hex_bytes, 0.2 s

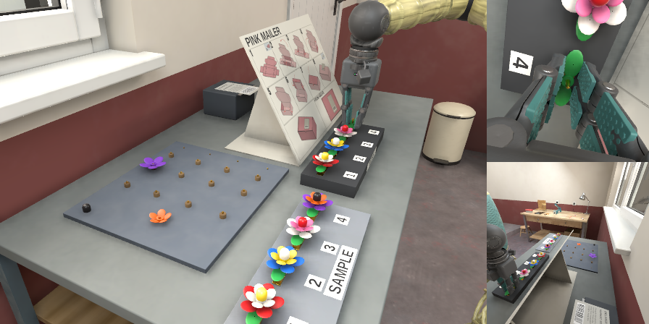R 279 351 882, 0 100 0, -88 0 47, 18. Base. Camera 404, 0 48 88, 100 -1 0

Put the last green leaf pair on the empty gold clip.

8047FE7FF800800800D97800800800
